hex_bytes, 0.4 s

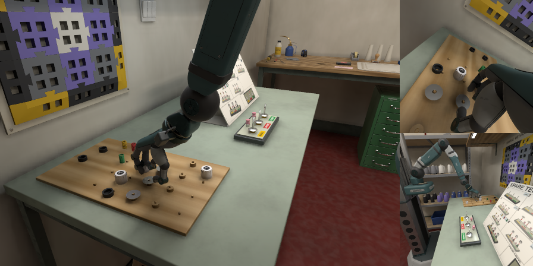R -119 351 500, -12 98 -15, -76 1 65, 23, tips 17 20 106, 17 73 107, 6 43 74. Base. Camera 375, 0 42 91, 100 0 0

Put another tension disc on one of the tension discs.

7F18008687EF7F97F8C3B800800800800800800800800800800800800
